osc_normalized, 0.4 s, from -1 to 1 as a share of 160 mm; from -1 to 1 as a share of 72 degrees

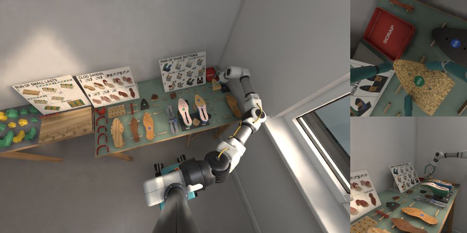R 692 -609 910, 46 -2 -89, -89 4 -46, 71, tips 0 -41 199, 37 20 200, -38 21 200. Base. Camera 54 -30 1880, 39 -11 -91, -29 -96 -1

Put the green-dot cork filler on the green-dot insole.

[-0.156, 0.467, 0.193, 0.001, 0.027, -0.002, 0.23, 0.000, 0.000, 0.000, 0.000, 0.000, 0.000, 0.000, 0.000, 0.000, 0.000, 0.000, 0.000]
